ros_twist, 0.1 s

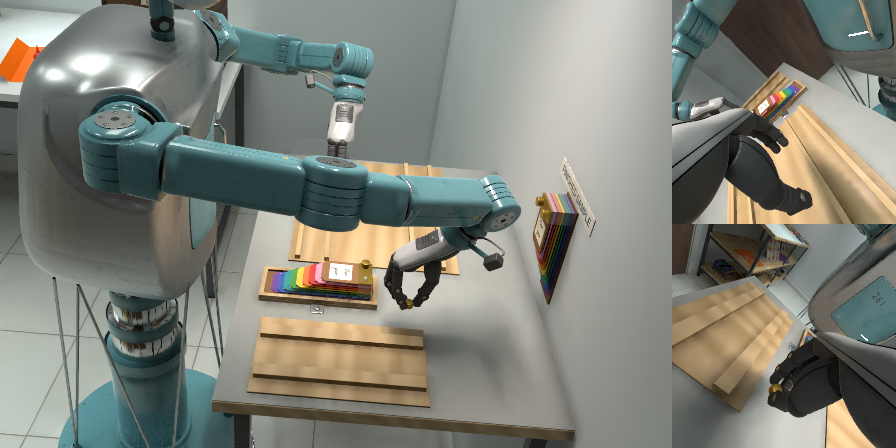R 524 -172 52, 0 0 -100, -100 1 0, 7, tips 14 35 125, 25 57 126, 7 57 125. L 376 165 98, 0 0 -100, 0 100 0, 65, tips 15 -7 124, 21 -87 125, 4 -87 125. Base. Camera 390 -1080 808, 0 83 -56, 100 5 7

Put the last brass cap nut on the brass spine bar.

right_twist: {linear: {x: -0.103, y: 0.074, z: 0.050}, angular: {x: 0.00, y: 0.01, z: 1.03}}
right_gripper: {position: 0.000}
right_thumb: {thumb_x: 0.000, thumb_y: 0.000, thumb_z: 0.000}
right_index: {index_x: 0.000, index_y: 0.000, index_z: 0.000}
right_middle: {middle_x: 0.000, middle_y: 0.000, middle_z: 0.000}
left_twist: {linear: {x: 0.000, y: 0.000, z: 0.000}, angular: {x: 0.00, y: 0.00, z: 0.00}}
left_gripper: {position: 0.065}
left_thumb: {thumb_x: 0.000, thumb_y: 0.000, thumb_z: 0.000}
left_index: {index_x: 0.000, index_y: 0.000, index_z: 0.000}
left_middle: {middle_x: 0.000, middle_y: 0.000, middle_z: 0.000}
cmd_vel: {linear: {x: 0.000, y: 0.000}, angular: {z: 0.00}}
